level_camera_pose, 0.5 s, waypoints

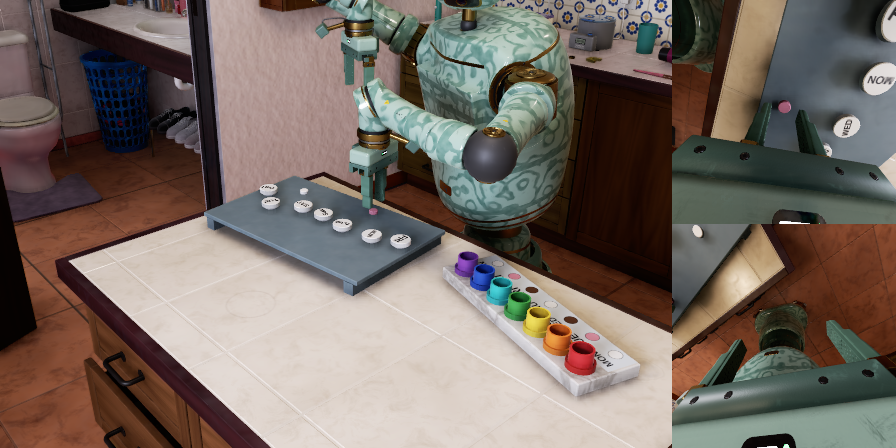R 49 477 1692, 0 100 0, -34 0 94, 110. L 73 633 1395, 0 100 1, -60 1 -80, 35. Base. Camera 701, 0 44 90, 100 1 0
R512619673500600500466500594110 L518658599500600501440501420035 B500500500

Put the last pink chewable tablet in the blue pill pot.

L518663599500600500440501420035
